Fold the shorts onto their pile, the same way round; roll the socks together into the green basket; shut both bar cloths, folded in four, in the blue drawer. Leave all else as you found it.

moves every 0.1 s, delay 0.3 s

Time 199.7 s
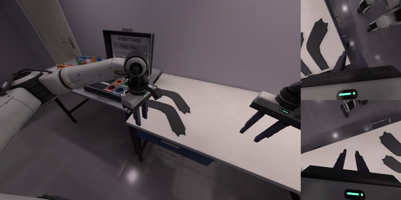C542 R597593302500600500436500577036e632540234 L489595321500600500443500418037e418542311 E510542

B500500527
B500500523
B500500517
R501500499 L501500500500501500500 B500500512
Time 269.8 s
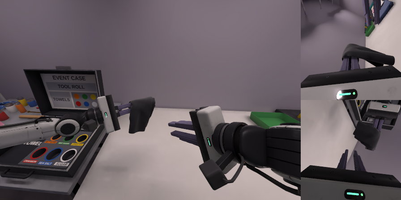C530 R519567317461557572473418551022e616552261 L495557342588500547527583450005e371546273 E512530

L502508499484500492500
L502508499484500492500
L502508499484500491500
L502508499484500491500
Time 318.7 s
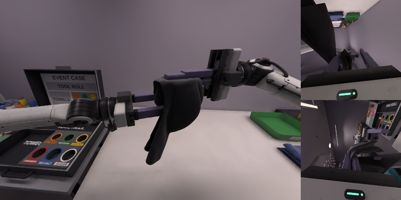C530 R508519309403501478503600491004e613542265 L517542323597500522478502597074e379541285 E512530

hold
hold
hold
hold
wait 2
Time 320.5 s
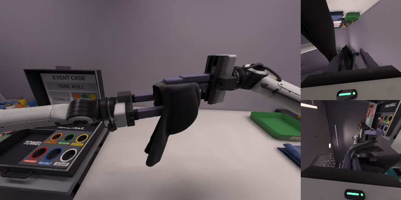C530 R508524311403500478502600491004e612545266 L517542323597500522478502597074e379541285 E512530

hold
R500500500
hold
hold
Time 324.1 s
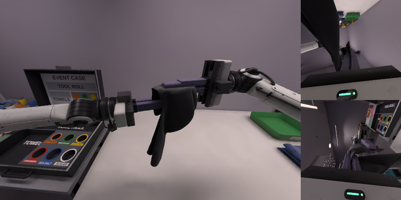C530 R507526312403500478502600491004e612546266 L517542323597500522478502597004e379541285 E512530

hold
hold
hold
hold
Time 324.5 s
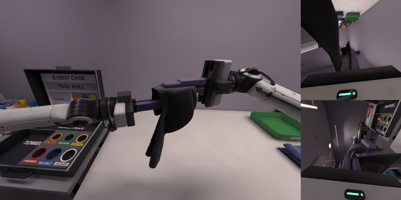C530 R507526312403500478502600491004e612546266 L517542323597500522478502597004e379541285 E512530

hold
hold
hold
hold
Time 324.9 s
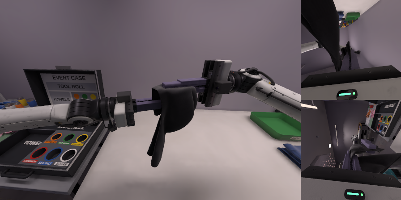C530 R507526312403500478502600491004e612546266 L517542323597500522478502597004e379541285 E512530

hold
hold
hold
hold
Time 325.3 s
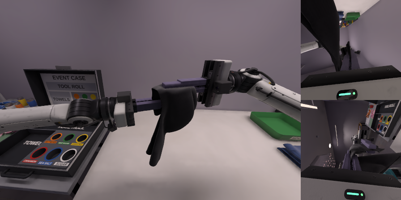C530 R507526312403500478502600491004e612546266 L517542323597500522478502597004e379541285 E512530

hold
hold
hold
hold
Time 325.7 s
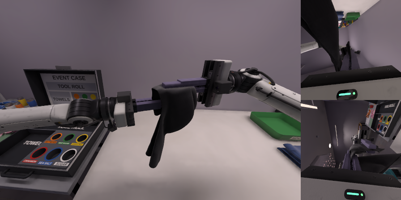C530 R507526312403500478502600491004e612546266 L517542323597500522478502597004e379541285 E512530

hold
hold
hold
hold
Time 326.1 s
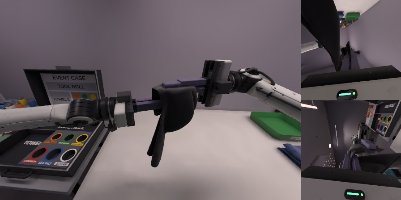C530 R507526312403500478502600491004e612546266 L517542323597500522478502597004e379541285 E512530

hold
hold
R501503497504499501500
R502506495509499502500
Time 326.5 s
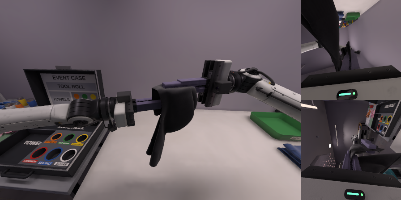C530 R507526312403500478502600491004e612546266 L517542323597500522478502597004e379541285 E512530

R502507494510500502500e505505494
R502507494511500502500e505504494
R501508495512500503500e504506495
R501508495512500503500
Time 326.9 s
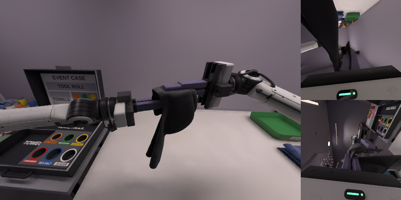C530 R508528311403500477500600500004e612547265 L517542323597500522478502597004e379541285 E512530

R501507496512500503500
R501507497513500503500
R501509497514499503500
R501509497514499503500
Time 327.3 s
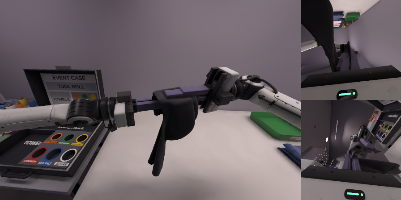C530 R508531308403500477496598518004e614549263 L517542323597500522478502597004e379541285 E512530

R500509498514500503500
R500508498515500504500
R501508498516500504500
R500509498515500504500
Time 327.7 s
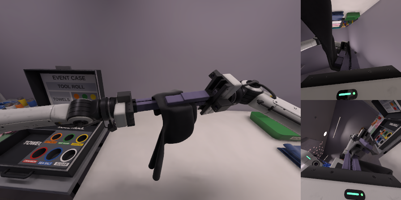C530 R509535307403500477491592538004e614553262 L517542323597500522478502597004e379541285 E512530

R500509500515500503500
R500509500515500503500
R500509501515500504500
R499509501515500504500
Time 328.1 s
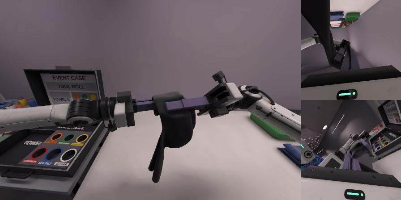C530 R509538307403500477487581558004e614558261 L517542323597500522478502597004e379541285 E512530

R499508502514500503500
R499507503513499503500
R499508503512499503500
R499508504512500503500
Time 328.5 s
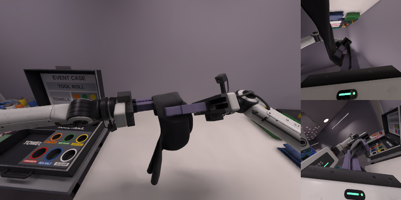C530 R509542307403500477483564574004e613562261 L517542323597500522478502597004e379541285 E512530

R500506503512500503500
R499506503511500502500
R499507504511500502500
R499506504510500502500
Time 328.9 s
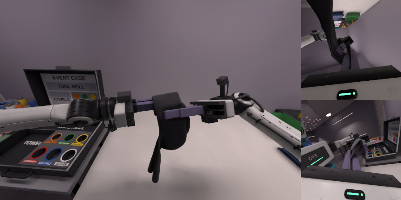C530 R508546309403500477480549585004e611565262 L517542323597500522478502597004e379541285 E512530

R499504502506500501500
hold
hold
R500500500500500501524
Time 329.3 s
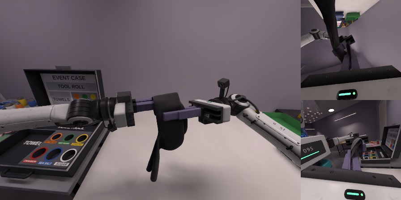C530 R508548310403500477478535591004e609568262 L517542323597500522478502597004e379541285 E512530

hold
R500501499
R501501499501501500500
R505501502503501500500
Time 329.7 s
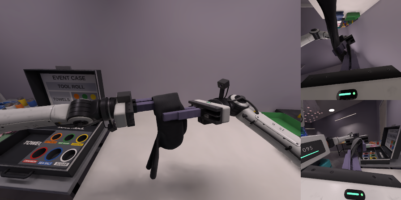C530 R508548310403500477478534591004e608568262 L517542323597500522478502597004e379541285 E512530

R509501503506500501500
R512502504507500502500
R513502505507500502500e502498499
R514502505507500501500
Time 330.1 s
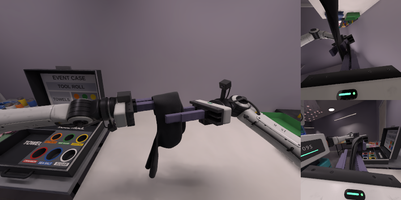C530 R510549311403500477478530593028e609569262 L517542323597500522478502597004e379541285 E512530

R515502505507500501500
R517502505507500502500
R518501505507500502500
R520500506506500501500
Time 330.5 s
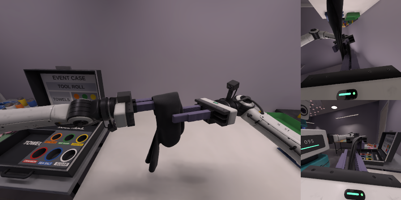C530 R515550313403500478478520595028e610568261 L517542323597500522478502597004e379541285 E512530

R522501507505500501500
R524501508505500501500
R525500507504500501500
R525500506504499501500
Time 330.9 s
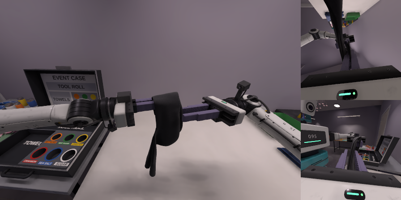C530 R524550315402500478478510597028e610568260 L517542323597500522478502597004e379541285 E512530

R524500504504499501500
R521501502504500501500
R519502500503500500500
R517505498
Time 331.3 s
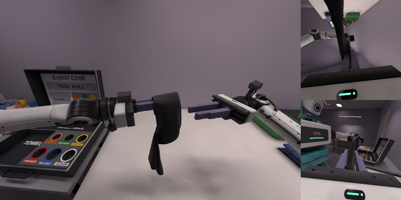C530 R535550318403500477477503597028e611567261 L517542323597500522478502597004e379541285 E512530

R515509497
R514513496
R513514494
R511514493
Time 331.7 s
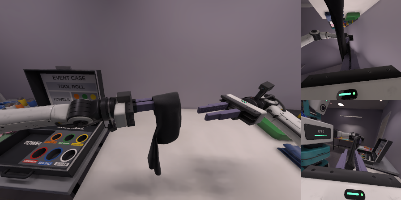C530 R544553318403500477477500597028e612567259 L517542323597500522478502597004e379541285 E512530

R509513493
R506508496
hold
hold
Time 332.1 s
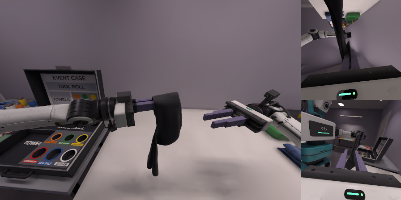C530 R549558315403500477477500597028e614568257 L517542323597500522478502597004e379541285 E512530

hold
hold
hold
hold
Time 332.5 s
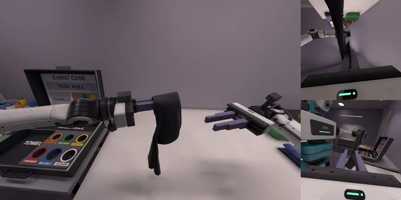C530 R550559315403500477477500597028e614569256 L517542323597500522478502597004e379541285 E512530

hold
hold
L500500500489500498500
L500500500478500495500
L500499500474500494500
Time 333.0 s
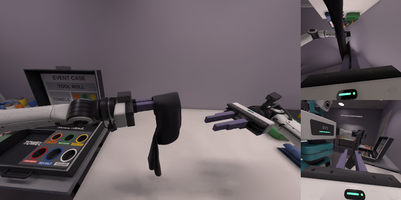C530 R550559315403500477477500597028e614569256 L517542323597500522478502597004e379541285 E512530

L500500500473500494500
L500500500473500494500
L500500500473500494500
L500500500473500494500
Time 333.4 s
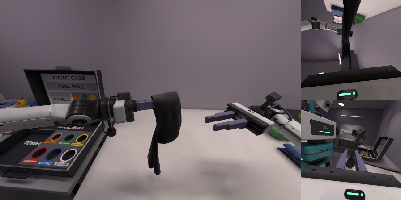C530 R550559315403500477477500597028e614569256 L517542323597500522479534592004e379540285 E512530

Re500500499 L501500500473500494500e500511501
Re500500499 L501500500474500494500e500517501
L500500500474500493500
L499500500474500493500
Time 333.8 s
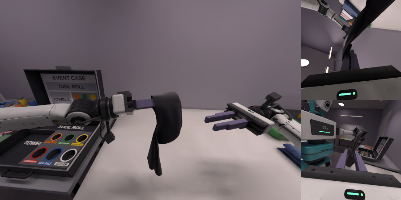C530 R550559315403500477477500597028e614569256 L517542323597500523484569570004e379539285 E512530

L500500500473500494500
Re500500501 L500500500473500494500e500496500
L500500500474500494500
L500499500474500494500
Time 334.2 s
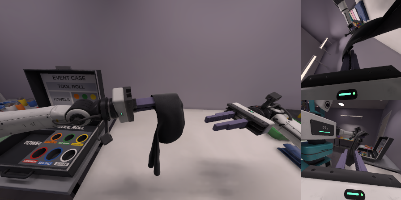C530 R550559315403500477477500597028e614569256 L517542323597500523493595532004e379544285 E512530

L500499500473500494500
L500500500473500494500
L500500500474500493500
L500500500474500493500
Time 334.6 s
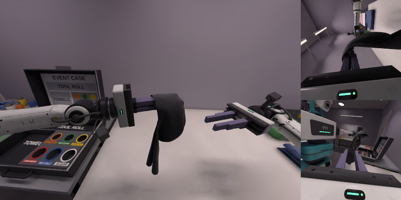C530 R550559315403500477477500597028e614569256 L517542323597500523502600491004e379543285 E512530

L500500500473500494500
L501500500473500494500
L501500500474500494500
L500500500474500494500
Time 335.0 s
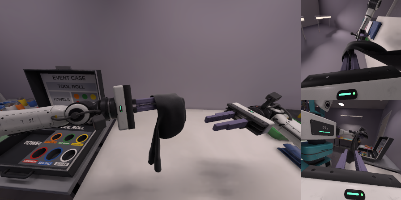C530 R550559315403500477477500597028e614569256 L517542323597500523510590457004e379543285 E512530

L499500500474500494500
L500500500473500494500
L500500500473500494500
L500500500474500494500
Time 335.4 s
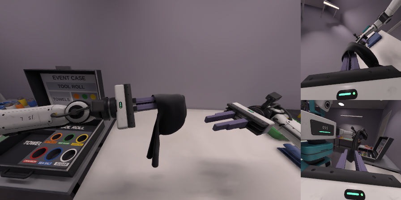C530 R550559315403500477477500597028e614569256 L517542323597500523518560422004e379542285 E512530

L500500500474500494500
L500500500473500493500
L500500500473500493500
L500500500474500494500
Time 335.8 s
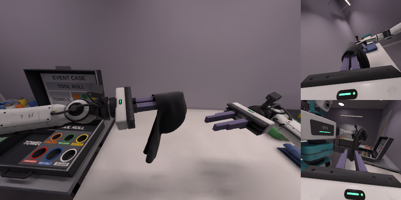C530 R550559315403500477477500597028e614569256 L517542323597500523522523405004e379542285 E512530

L500500500474500494500
L500500500474500494500
L500500500473500494500
L500500500473500494500
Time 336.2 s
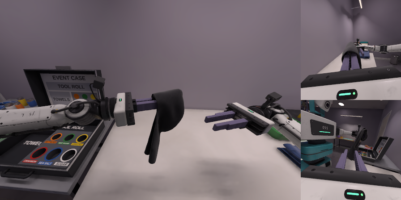C530 R550559315403500477477500597028e614569256 L517542323597500523522481404004e379542285 E512530

L500500500474500494500
L500500500474500494500
L500500500473500494500
L500500500473500494500
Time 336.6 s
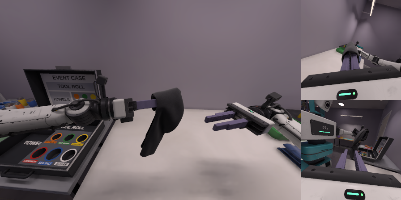C530 R550559315403500477477500597028e614569256 L517542323597500523519447417004e379542285 E512530

L500500500474500494500
L500500500474500494500
L500500500473500494500
L500500500473500494500
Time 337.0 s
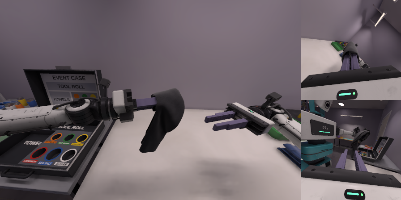C530 R550559315403500477477500597028e614569256 L517542323597500523513417446004e379542285 E512530

L500500500474500494500
L500500500474500494500
L500500500473500494500
L500500500473500494500
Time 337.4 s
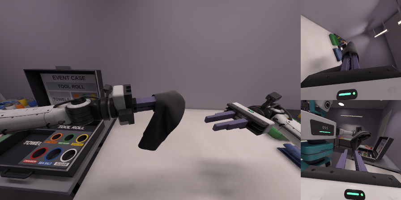C530 R550559315403500477477500597028e614569256 L517542323597500523503401488004e379542285 E512530

L500500500474500494500
L500500500474500494500
L500500500475500494500
L500500500485500496500
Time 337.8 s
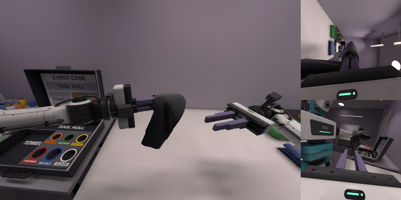C530 R550559315403500477477500597028e614569256 L517542323597500523495403524004e379541285 E512530

L500500500495500499500
hold
hold
hold
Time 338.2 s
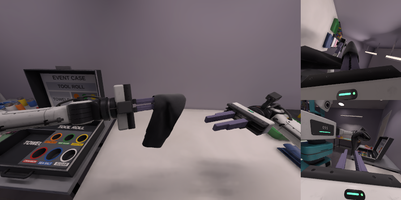C530 R550559315403500477477500597028e614569256 L517542323597500523488414550004e379542285 E512530

hold
hold
hold
hold
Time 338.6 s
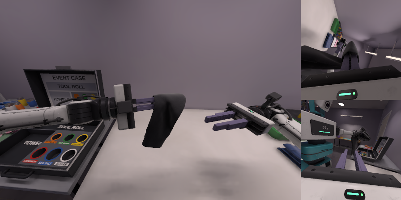C530 R550559315403500477477500597028e614569256 L517542323597500523488414550004e379541285 E512530

hold
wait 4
L497507495492500499500
L495513492484500498500
L496515494482499498500
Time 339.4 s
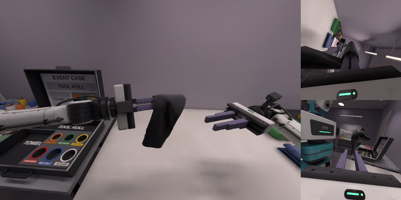C530 R550559315403500477477500597028e614569256 L517542323597500523488414550004e379541285 E512530

L499515497482500498500
L500514500482500498500
L500515501482499498500
L500515500482499499500
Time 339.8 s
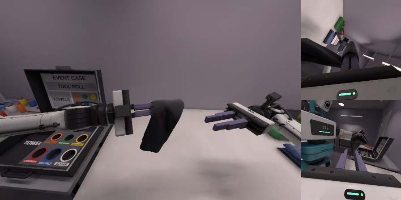C530 R550559315403500477477500597028e614569256 L516547320597502523486427567004e378543283 E512530

L500514500482499499500
L500514500482499498500
L500515500482499498500
L500515500482499498500
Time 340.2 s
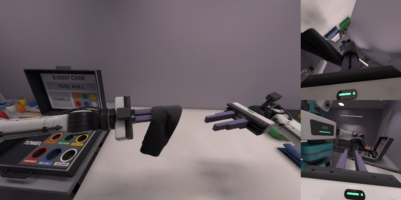C530 R550559315403500477477500597028e614569256 L515554321597507523483451586004e378545283 E512530

L500514500483499498500
L500514500483498498500
L500515500482498499500
L499514500482498498500
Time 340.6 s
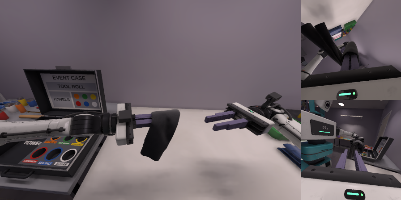C530 R550559315403500477477500597028e614569256 L515560321597509522480476595004e378546284 E512530

L499514501482498498500
L500514501482498498500
L500514500483498498500
L500515500482497499500
